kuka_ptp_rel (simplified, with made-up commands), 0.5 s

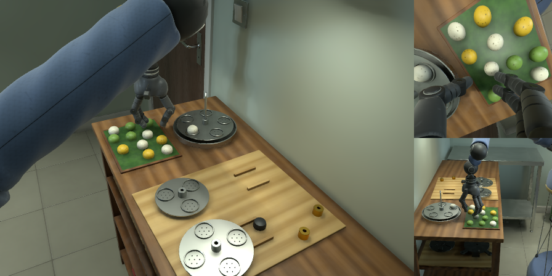R joints 115 7 -119 88 -66 25 43, 804 86 62, 1 -1 -100, -61 80 -1, 44, tips 0 -34 177, 15 33 178, -15 32 178. Torso joints 577. Base. Camera 160 -738 710, 62 54 -57, 68 -74 3

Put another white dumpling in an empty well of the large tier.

PTP_REL {A1 -0.94, A2 0.70, A3 1.88, A4 0.74, A5 -1.73, A6 -1.18, A7 9.24}
GRIP(43.6)
